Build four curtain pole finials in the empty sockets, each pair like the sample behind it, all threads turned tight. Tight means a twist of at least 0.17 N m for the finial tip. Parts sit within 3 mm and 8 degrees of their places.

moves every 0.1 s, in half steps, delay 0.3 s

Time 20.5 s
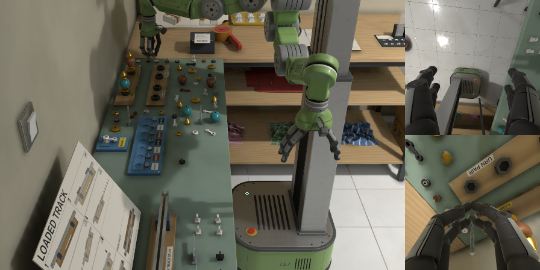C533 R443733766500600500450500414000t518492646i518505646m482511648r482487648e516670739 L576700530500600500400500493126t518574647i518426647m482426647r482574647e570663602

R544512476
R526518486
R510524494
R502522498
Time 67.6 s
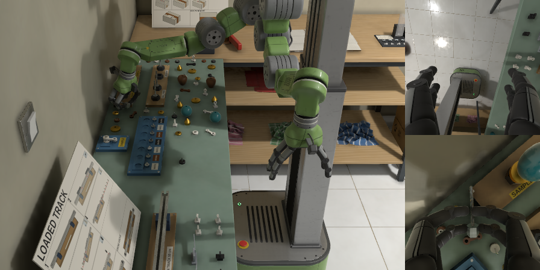C533 R421742675476595519562500578002t519488628i518506626m482517630r482484630e510675686 L566701511500600500400500493126t518574647i518426647m482426647r482574647e560664583

R575486441518484526500
R577496439516482526500
R575498441516482526500
R573498441514482526500
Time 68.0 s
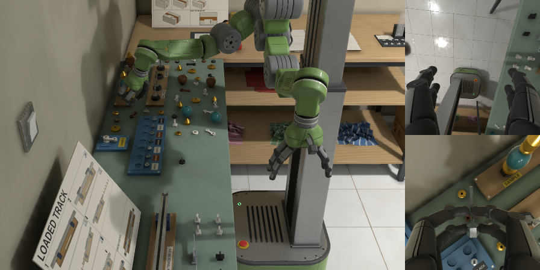C533 R434735664459588526553500585002t519488628i518506626m482517630r482484630e527681685 L566701511500600500400500493126t518574647i518426647m482426647r482574647e560664583

R573498441512484528500
R575498441512484528500
R577498441512482528500
R577496441512482528500
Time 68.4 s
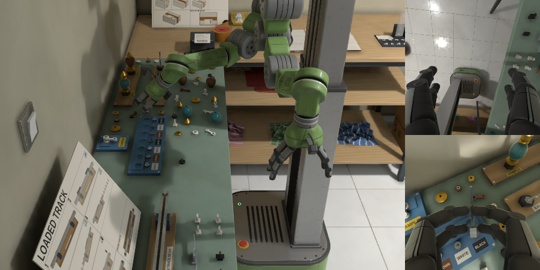C533 R448734651440575528542500591002t519488628i518506626m482517630r482484630e542687687 L566701511500600500400500493126t518574647i518426647m482426647r482574647e560664583

R575498443510482528500
R573498445508482528500
R573498445508484530500
R573498445506484530500
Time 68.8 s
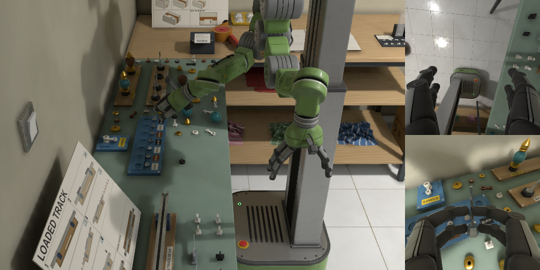C533 R463733638423559524530500595002t519488628i518506626m482517630r482484630e551689689 L566701511500600500400500493126t518574647i518426647m482426647r482574647e560664583

R573498443506482528500
R573500445506482528500
R573500445504484530500
R572500447502484530500
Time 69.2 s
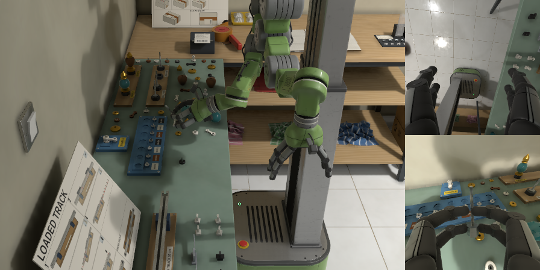C533 R476732627411542518520501598002t519488628i518506626m482517630r482484630e554691689 L566701511500600500400500493126t518574647i518426647m482426647r482574647e560664583

R571502447502484528500
R568514449502484528500
R564528453500484526500
R544548468500488516500
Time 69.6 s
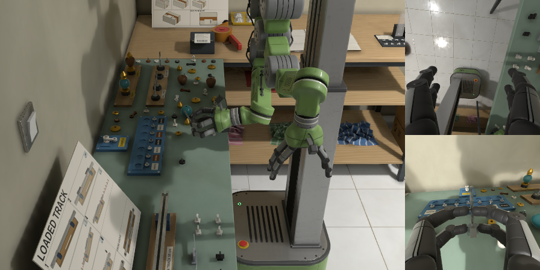C533 R493731614402518506506500600002t519488628i518506626m482517630r482484630e557692682 L566701511500600500400500493126t518574647i518426647m482426647r482574647e560664583

R520560484500494508500
R506552496
R500532500
R500518502
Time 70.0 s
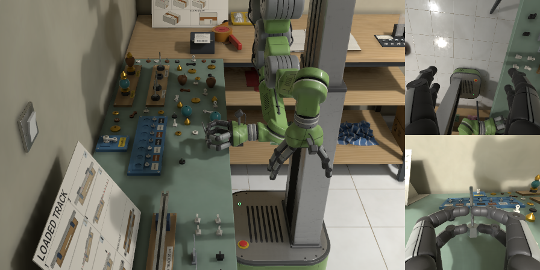C533 R503740606400504498498501600002t519488628i518506626m482517630r482484630e561691669 L566701511500600500400500493126t518574647i518426647m482426647r482574647e560664583

R500510504
hold
hold
hold
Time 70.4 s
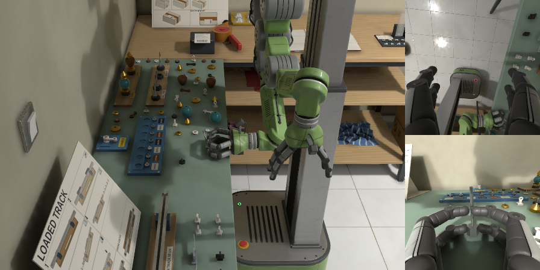C533 R503745606400504498498501600002t519488628i518506626m482517630r482484630e561690664 L566701511500600500400500493126t518574647i518426647m482426647r482574647e560664583

hold
hold
R498500504
hold
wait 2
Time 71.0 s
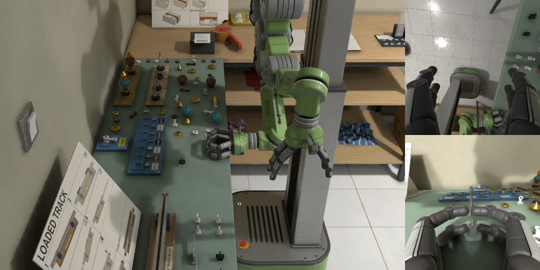C533 R503745606400505498498501600002t519488628i518506626m482517630r482484630e561690664 L566701511500600500400500493126t518574647i518426647m482426647r482574647e560664583

Rt500498500i500501501m500493497r500507497
Rt500494501i500508503m500499499r500501499
Rt500490502i500516504m500506500r500494500
Rt500489503i500517504m500508501r500492501
Rt500493502i500512502m500508501r500492501
Rm500505501r500495501
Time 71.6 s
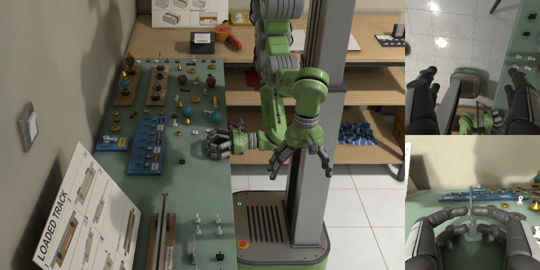C533 R503745606400505498498501600009t519484629i518509628m482517630r482483630e561690664 L566701511500600500400500493126t518574647i518426647m482426647r482574647e560664583

Rm500502500r500498500
Ri500501500
hold
hold
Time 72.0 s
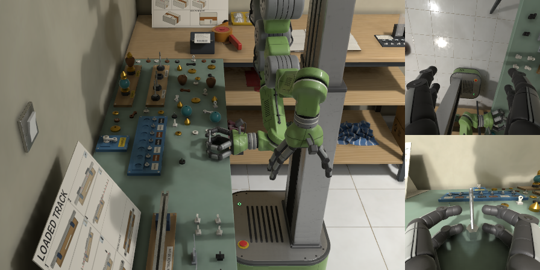C533 R503745606400505498498501600032t519476631i518524631m482525631r482475631e561690664 L566701511500600500400500493126t518574647i518426647m482426647r482574647e560664583

R500492502
R500480502
R500466502500500496500
R500454502500500488500
R502458502500500478500
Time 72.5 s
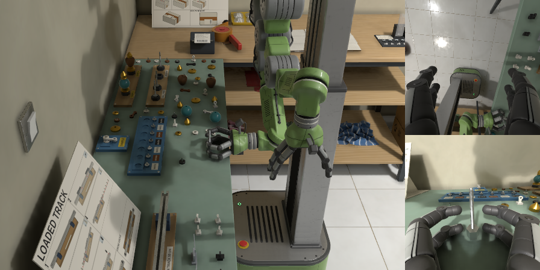C533 R503745606400505498498500600033t519476631i518524631m482525631r482475630e561690665 L566701511500600500400500493126t518574647i518426647m482426647r482574647e560664583

R502476502500500470500
R502492502502500466500
R502498500502500464500
R504500500500500464500
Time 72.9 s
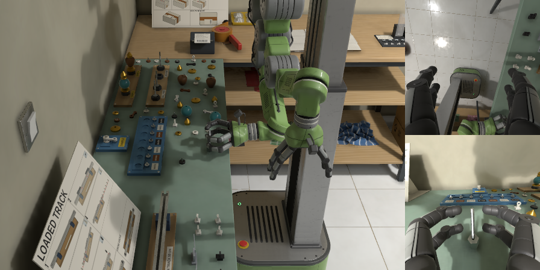C533 R503737606401517498498501600033t519476631i518524631m482525631r482475630e560692677 L566701511500600500400500493126t518574647i518426647m482426647r482574647e560663583

R504502502500500466500
R504498502500500464500
R502488502500502464500
R502482502500502464500
